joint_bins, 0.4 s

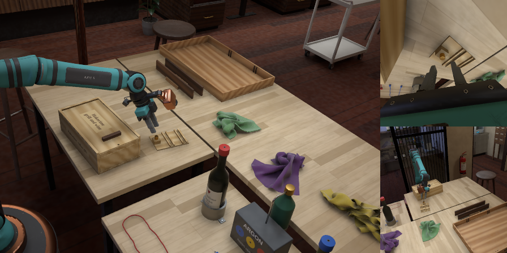R joints 18 5 104 -20 54 52, 707 -282 85, 21 -37 -91, 87 49 0, 36. Base. Camera -231 -1166 1063, 64 48 -60, 64 -76 9

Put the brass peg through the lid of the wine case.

129 131 131 127 122 129 82 128 128 128
